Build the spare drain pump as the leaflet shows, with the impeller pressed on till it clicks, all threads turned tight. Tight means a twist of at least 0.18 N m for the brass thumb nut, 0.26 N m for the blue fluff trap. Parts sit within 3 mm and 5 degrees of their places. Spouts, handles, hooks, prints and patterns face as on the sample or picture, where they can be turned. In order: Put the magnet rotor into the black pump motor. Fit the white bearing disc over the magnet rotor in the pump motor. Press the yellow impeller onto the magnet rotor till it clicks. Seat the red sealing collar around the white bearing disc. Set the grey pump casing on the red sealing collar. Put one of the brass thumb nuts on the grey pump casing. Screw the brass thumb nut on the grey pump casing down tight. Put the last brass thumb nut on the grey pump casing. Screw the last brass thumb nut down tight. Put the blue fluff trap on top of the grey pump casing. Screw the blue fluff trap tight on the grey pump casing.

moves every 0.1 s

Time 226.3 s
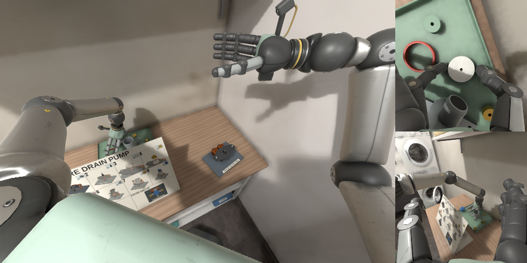C549 R511535336401507508508502600126t500425645i523574647m500574647r477574647e598585285 L372680382462593501503501600046t500533645i523397629m500469647r477398629e395567323

Lt500495500m500505500
Lt500495500m500505500
Lt500495500m500505500
Lt500498500m500503499
Lt500496499i500503503m500509498r500504503
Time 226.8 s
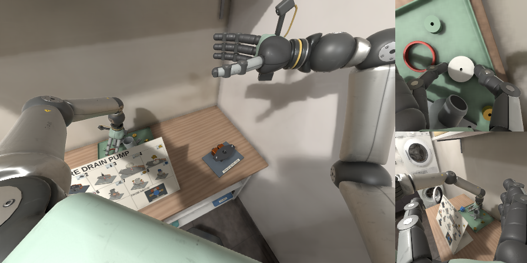C549 R511535336401507508508502600126t500425645i523574647m500574647r477574647e598585285 L372680382462593501503501600040t500530645i523397629m500472647r477398629e395567323

Lt500494499i500506505m500511497r500506505
Lt500494498i500506505r500506505
Lt500492498i500506505m500511497r500506505
Li500506505r500506505
Li500506505r500507505
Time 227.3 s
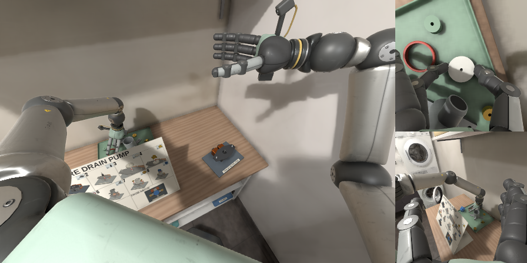C549 R511535336401507508508502600126t500425645i523574647m500574647r477574647e598585285 L372680382463593501503501600039t500529645i523406636m500473647r477406636e395567323

Li500506504r500507504
Li500504503r500507504
L501493498i500503502r500507504
L501485498i500504502r500507504
L501472499i500501501r500507504
